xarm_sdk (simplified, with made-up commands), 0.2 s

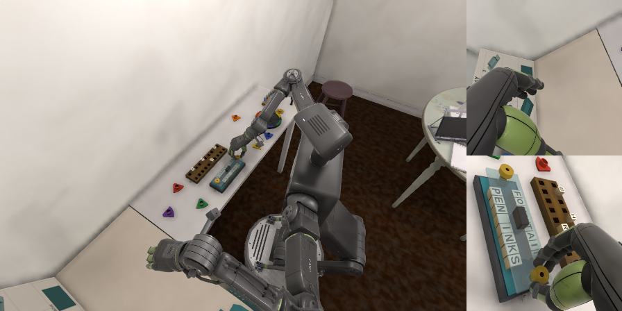R 384 -159 69, 0 0 -100, 86 52 0, 17, tips 15 30 124, 24 62 125, 6 63 125, -10 40 59, -21 40 53. L 349 491 380, 0 0 -100, -100 0 0, 96, tips 15 12 123, 21 -106 124, 4 -106 125, -13 -107 122, -28 -104 102. Base. Camera 131 643 1087, 21 -60 -77, -94 -33 0
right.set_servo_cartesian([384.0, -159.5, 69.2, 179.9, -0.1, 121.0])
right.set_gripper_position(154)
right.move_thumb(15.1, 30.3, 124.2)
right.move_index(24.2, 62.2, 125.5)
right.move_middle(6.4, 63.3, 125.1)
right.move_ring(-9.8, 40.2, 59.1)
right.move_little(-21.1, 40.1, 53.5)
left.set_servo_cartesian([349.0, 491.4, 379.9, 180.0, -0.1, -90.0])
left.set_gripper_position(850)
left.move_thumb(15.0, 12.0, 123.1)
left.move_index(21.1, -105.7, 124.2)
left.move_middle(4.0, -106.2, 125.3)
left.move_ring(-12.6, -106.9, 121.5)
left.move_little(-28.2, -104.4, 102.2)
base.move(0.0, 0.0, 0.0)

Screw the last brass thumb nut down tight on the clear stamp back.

right.set_servo_cartesian([383.5, -159.4, 68.7, 180.0, 0.0, 108.8])
right.set_gripper_position(17)
right.move_thumb(15.6, 38.5, 121.3)
right.move_index(22.8, 56.2, 123.5)
right.move_middle(6.3, 59.5, 123.5)
right.move_ring(-10.0, 40.8, 57.3)
right.move_little(-21.0, 41.0, 51.9)
left.set_servo_cartesian([348.7, 491.2, 380.1, 180.0, 0.0, -90.0])
base.move(0.0, -0.1, 0.0)
